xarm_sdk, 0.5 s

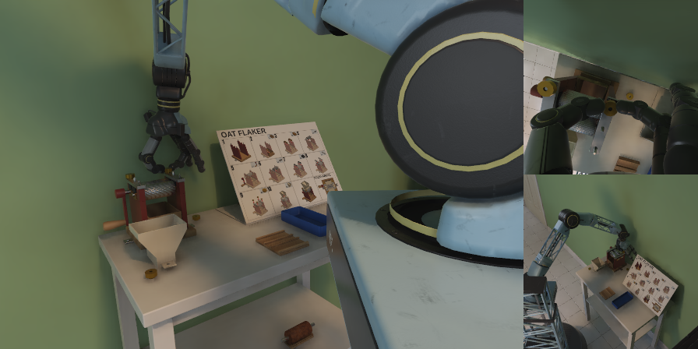R 578 -632 964, 17 -11 -98, -58 -82 -1, 16, tips 0 -21 157, 30 105 172, 0 18 159, -30 104 172. Base. Camera 216 295 1155, 9 -97 -22, -100 -9 -4
arm.set_servo_cartesian([578.2, -631.8, 963.8, -179.6, -11.9, -35.5])
arm.set_gripper_position(88)
arm.move_thumb(0.0, -20.9, 156.8)
arm.move_index(30.3, 104.6, 171.6)
arm.move_middle(0.0, 18.2, 158.7)
arm.move_ring(-30.3, 104.1, 171.9)
base.move(0.0, 0.0, 0.0)

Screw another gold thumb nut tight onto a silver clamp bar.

arm.set_servo_cartesian([575.6, -631.6, 963.4, -179.4, -11.6, -58.7])
arm.set_gripper_position(6)
arm.move_thumb(0.0, -5.4, 148.5)
arm.move_index(30.3, 96.0, 175.4)
arm.move_middle(0.0, -6.1, 144.3)
arm.move_ring(-30.3, 94.8, 176.4)
base.move(-0.2, 0.0, 0.0)
